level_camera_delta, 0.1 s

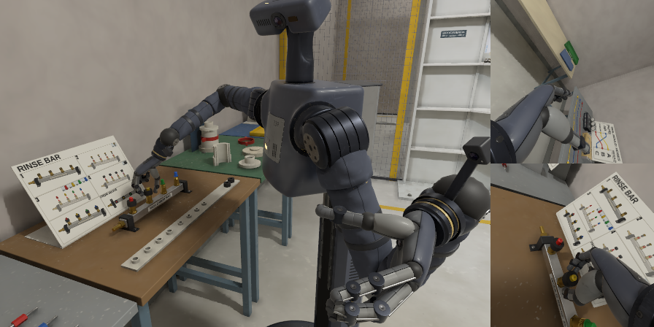R -386 481 1095, 1 100 0, -94 1 -33, 34, tips 15 22 124, 24 71 125, 6 72 125, -10 40 66, -21 39 59. L 93 212 303, -100 -5 5, 7 -33 94, 96, tips 15 12 123, 21 -106 124, 4 -106 125, -13 -107 122, -28 -104 102. Base. Camera 575, -1 33 94, 100 3 0

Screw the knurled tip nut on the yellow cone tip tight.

R498499500499492501499t500500500m500500500r500500500l500500500 L500500500 B500500500
